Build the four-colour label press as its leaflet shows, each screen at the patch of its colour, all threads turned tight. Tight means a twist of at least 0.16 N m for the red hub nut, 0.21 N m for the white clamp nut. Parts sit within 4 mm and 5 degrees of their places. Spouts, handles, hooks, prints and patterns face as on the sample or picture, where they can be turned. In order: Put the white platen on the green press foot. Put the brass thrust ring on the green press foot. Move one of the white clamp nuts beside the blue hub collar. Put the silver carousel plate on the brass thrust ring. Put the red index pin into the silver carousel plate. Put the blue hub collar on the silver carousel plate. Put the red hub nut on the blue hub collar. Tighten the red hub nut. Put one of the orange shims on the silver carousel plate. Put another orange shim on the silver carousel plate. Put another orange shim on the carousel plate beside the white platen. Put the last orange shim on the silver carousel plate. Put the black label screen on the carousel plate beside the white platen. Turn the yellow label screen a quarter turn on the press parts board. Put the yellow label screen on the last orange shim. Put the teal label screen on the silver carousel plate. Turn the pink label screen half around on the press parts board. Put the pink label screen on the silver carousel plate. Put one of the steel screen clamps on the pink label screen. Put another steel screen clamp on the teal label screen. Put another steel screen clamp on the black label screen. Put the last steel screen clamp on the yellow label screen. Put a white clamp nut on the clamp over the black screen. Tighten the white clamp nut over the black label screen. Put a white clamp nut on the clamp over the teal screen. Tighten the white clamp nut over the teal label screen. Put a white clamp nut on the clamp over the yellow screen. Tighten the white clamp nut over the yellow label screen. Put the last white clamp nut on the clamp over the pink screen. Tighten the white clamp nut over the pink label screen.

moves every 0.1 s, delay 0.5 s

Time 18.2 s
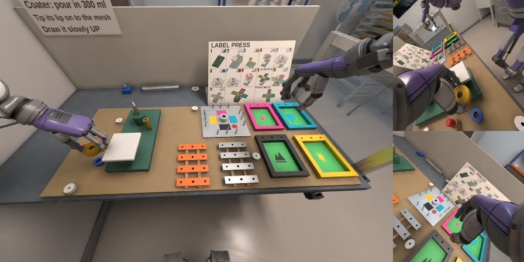C550 R569557330500600500470500595039t515520624i524574625m506573625r490540566e615549258 L417584310500600500402500482045t516485624i524424625m505424625r490457556e374532239 E498550

L520487549501475500500e519494537
L518493545501478500500
L514501535501483500500t503469492m499515495
L508509521501489500500
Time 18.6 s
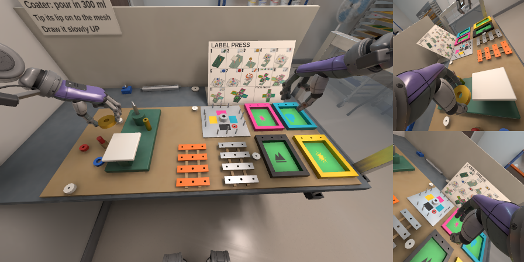C550 R569557330500600500470500595039t515520624i524574625m506573625r490540566e615549258 L425574330500600500416500445045t514485624i524424625m507424626r490457556e378532251 E498550

L503510510501494500500
L500506503
hold
L499500499500500501500
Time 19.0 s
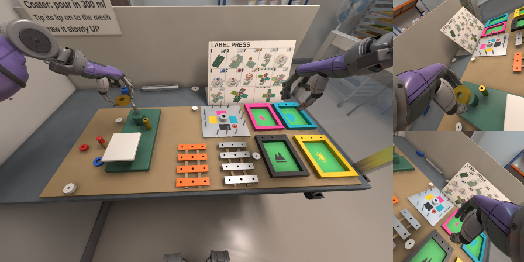C550 R569557330500600500470500595039t515520624i524574625m506573625r490540566e615549258 L433568350500600500440500420045t514485624i524424625m507424626r490457556e385531266 E498550

L500500500
hold
L501501499
L501503498t504469492
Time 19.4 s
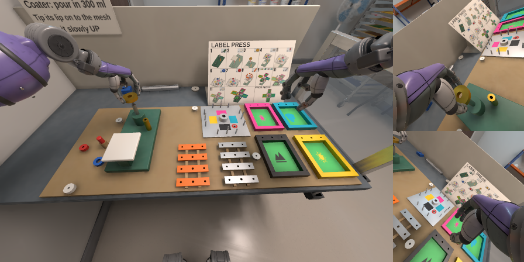C550 R569557330500600500470500595039t515520624i524574625m506573625r490540566e615549258 L435571356501600501449501414045t514485624i524424625m506424625r490457556e388532270 E498550

L500506498500500499500
L500508499
L500510500
L501511500
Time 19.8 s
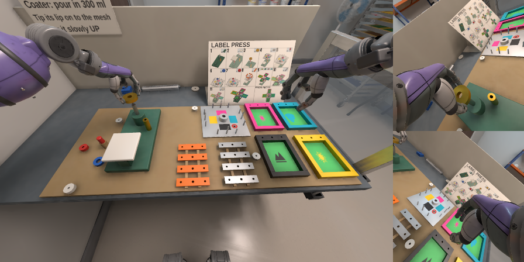C550 R569557330500600500470500595039t515520624i524574625m506573625r490540566e615549258 L435571356500600501449500414045t514485624i524424625m506424625r490457556e388532270 E497550

L500511500
L500509500
L500507500
hold
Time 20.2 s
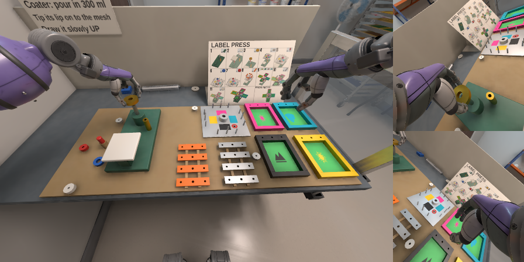C550 R569557330500600500470500595039t515520624i524574625m506573625r490540566e615549258 L435574355501600501449501414045t516485624i524424625m506424625r490457556e388533269 E497550

hold
hold
Lt501469492
L500501500
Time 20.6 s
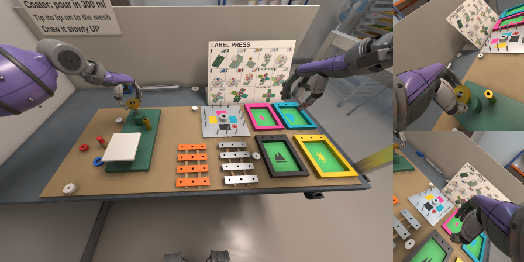C550 R569557330500600500470500595039t515520624i524574625m506573625r490540566e615549258 L435579356501600501449501414045t516485624i524424625m506424625r490457556e388535269 E497550

L500507500
L500514500
L500519500
L500520500
L500517500e500503499
L500512500
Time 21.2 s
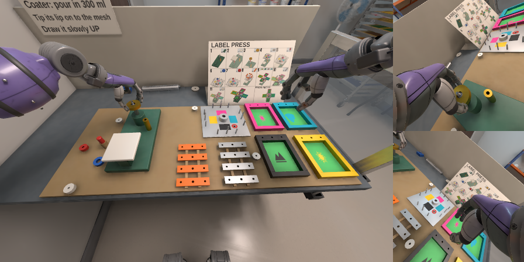C550 R569557330500600500470500595039t515520624i524574625m506573625r490540566e615549258 L435580356501600501449501414045t516485624i524424625m506424625r490457556e388535269 E497550

hold
hold
hold
L500501500t500484497i499507499m500508498
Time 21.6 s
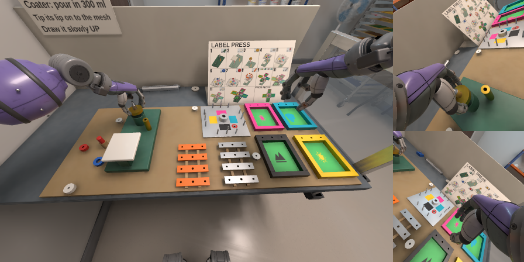C550 R569557330500600500470500595039t515520624i524574625m506573625r490540566e615549258 L435587356501600501449501414045t515485624i524424625m506424625r490457556e388538269 E497550

Lt499500500i500501500m500501500
Lt500501500i500499500m500499500
Lt500501500i500498500m500498500
Lt501501500i500498500m500498500
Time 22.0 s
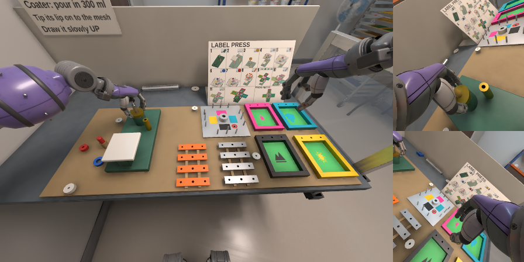C550 R569557330500600500470500595039t515520624i524574625m506573625r490540566e615549258 L435590356501600501449501414045t515485624i524424625m506424625r490457556e388539269 E497550

Lt500502500i500497500m500497500
Lt500506500i500494500m500494500r500502504
Lt500504500i500495500m500495500r500503506
Lt500501500r500503507
Lr500501506
L500494500
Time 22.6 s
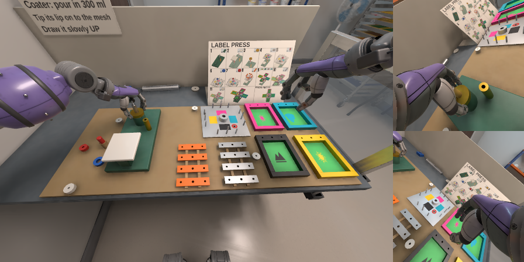C550 R569557330500600500470500595039t515520624i524574625m506573625r490540566e615549258 L435590356501600501449501414051t515488624i524422625m506421625r490457556e388539269 E497550

L500485500t500499500
L494482501501498500500t500494500i500505500m501505500r500500501
L485489502500496500500
L473502504500494500500t500495500i500505500m500505500
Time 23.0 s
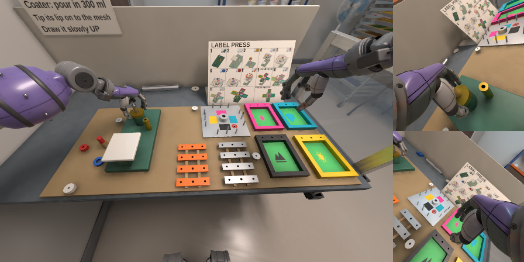C550 R569557330500600500470500595039t515520624i524574625m506573625r490540566e615549258 L435590356501600501449501414060t515492624i524417625m506416625r490460562e388539269 E497550

R500500500 L461514506500490500500t500496500i500504500m500505500
L453523507499488500500i499502500m500502500
L454527507499488500500t500487498i499506499m500506498r500500498
L461526506500489501500t500499500i500501500m500501500r500500501e498503495
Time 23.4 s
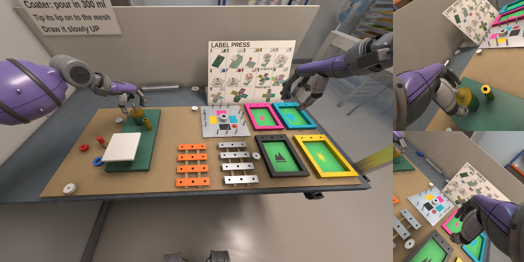C550 R569557330500600500470500595039t515520624i524574625m506573625r490540566e615549258 L434586356501600501450501413057t515489624i524417625m506417625r490460565e388537269 E498550

L473521504500492501500e500503499
L484514502500495501500
L494507500
hold
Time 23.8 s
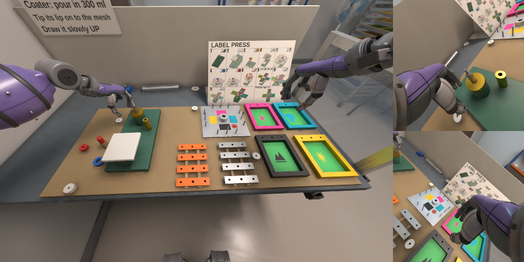C550 R569557330500600500470500595039t515520624i524574625m506573625r490540566e615549258 L420590358501600500462501408045t515483624i524423625m506423625r490460566e386539266 E497550

hold
hold
L501507500
L501513500
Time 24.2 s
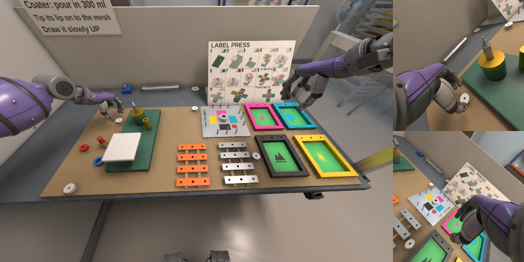C550 R569557330500600500470500595039t515520624i524574625m506573625r490540566e615549257 L407599360500600500473500404042t515482624i524425625m506425625r490460566e386541265 E497550

L501515500
L501513501t500498500i500503500m500503500
L500511500t500492500i500508500m500509500
L500508500501501499500t500488500i500512500m500511500
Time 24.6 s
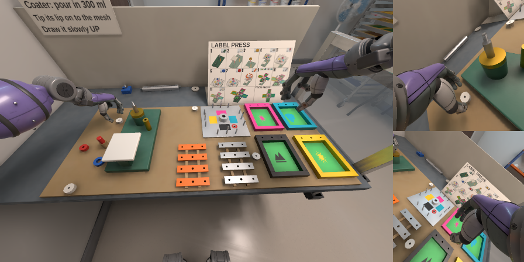C550 R569557330500600500470500595039t515520624i524574625m506573625r490540566e615549257 L407600360500600500474500404043t515482624i524424625m506425625r490460566e385541265 E497550

L500505500t500497500i500501500m500502500r500500499
L500502500500500500500t501487497i499506499m500506498r500500498
Lt502475492i498512496m499512495r500500497
Lt503468487i498518494m499517493r500500497
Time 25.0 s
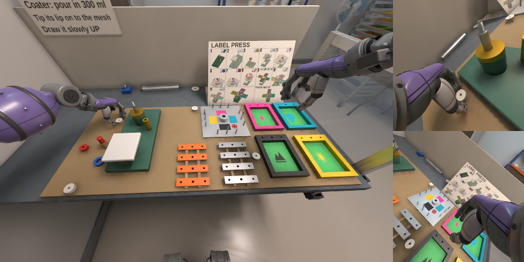C550 R569557330500600500470500595039t515520624i524574625m506573625r490540566e615549257 L407606360500600500474500404040t515481624i524426625m506426625r490460566e386543265 E497550

Lt503470488r500500497
Lt503470488r500500497
Li497517495r500500497
Lr500499497
